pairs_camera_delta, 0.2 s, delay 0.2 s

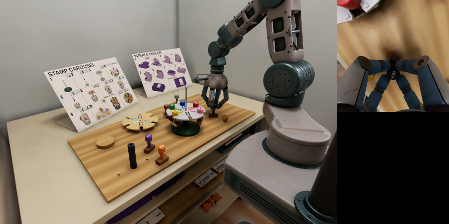R 223 -36 927, 2 90 43, 51 -38 77, 24, tips 0 -20 158, 21 0 158, 0 23 158, -22 0 158. Base. Camera 452, -2 -90 -43

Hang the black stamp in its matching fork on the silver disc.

position x=+0 y=-7 z=-4 rotation rx=+0.0 ry=-0.7 rz=-0.3 grip=-18 thumb thumb_x=+0 thumb_y=+10 thumb_z=-5 index index_x=-16 index_y=+0 index_z=-7 middle middle_x=+0 middle_y=-15 middle_z=-7 ring ring_x=+15 ring_y=+0 ring_z=-6 | base forward=+0 left=+0 turn_left=+0.0
